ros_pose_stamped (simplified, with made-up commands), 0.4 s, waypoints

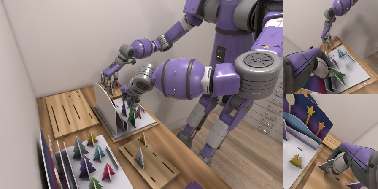R 517 -283 869, 8 2 -100, 98 16 9, 13, tips 15 33 125, 23 61 125, 6 61 125, -10 40 66. L 492 16 923, -3 -8 -100, -20 98 -7, 0, tips 14 -40 124, 23 -52 125, 7 -53 125, -10 -43 55. Base. Camera 697 573 1337, -35 -78 -52, -92 39 3
right_pose: {position: {x: 0.5166, y: -0.2830, z: 0.8685}, orientation: {x: 0.646, y: 0.762, z: 0.034, w: 0.026}}
right_gripper: {position: 0.0126}
right_thumb: {thumb_x: 0.0154, thumb_y: 0.0333, thumb_z: 0.1249}
right_index: {index_x: 0.0235, index_y: 0.0607, index_z: 0.1250}
right_middle: {middle_x: 0.0062, middle_y: 0.0610, middle_z: 0.1251}
right_ring: {ring_x: -0.0098, ring_y: 0.0402, ring_z: 0.0659}
left_pose: {position: {x: 0.4918, y: 0.0160, z: 0.9231}, orientation: {x: 0.100, y: -0.994, z: 0.036, w: 0.018}}
left_gripper: {position: 0.0000}
left_thumb: {thumb_x: 0.0142, thumb_y: -0.0395, thumb_z: 0.1237}
left_index: {index_x: 0.0233, index_y: -0.0521, index_z: 0.1249}
left_middle: {middle_x: 0.0066, middle_y: -0.0533, middle_z: 0.1246}
left_ring: {ring_x: -0.0101, ring_y: -0.0428, ring_z: 0.0554}
base: {forward: 0.0000, left: 0.0000, turn_left: 0.000}

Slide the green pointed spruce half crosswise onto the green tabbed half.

right_pose: {position: {x: 0.5169, y: -0.2832, z: 0.8691}, orientation: {x: 0.646, y: 0.762, z: 0.034, w: 0.026}}
right_thumb: {thumb_x: 0.0154, thumb_y: 0.0331, thumb_z: 0.1249}
right_index: {index_x: 0.0235, index_y: 0.0608, index_z: 0.1250}
right_middle: {middle_x: 0.0062, middle_y: 0.0611, middle_z: 0.1250}
right_ring: {ring_x: -0.0098, ring_y: 0.0402, ring_z: 0.0660}
left_pose: {position: {x: 0.4915, y: 0.0166, z: 0.9144}, orientation: {x: 0.100, y: -0.994, z: 0.034, w: 0.019}}
left_thumb: {thumb_x: 0.0152, thumb_y: -0.0496, thumb_z: 0.1206}
left_index: {index_x: 0.0223, index_y: -0.0471, index_z: 0.1239}
left_middle: {middle_x: 0.0057, middle_y: -0.0495, middle_z: 0.1238}
left_ring: {ring_x: -0.0101, ring_y: -0.0428, ring_z: 0.0553}
base: {forward: 0.0002, left: 0.0001, turn_left: 0.000}
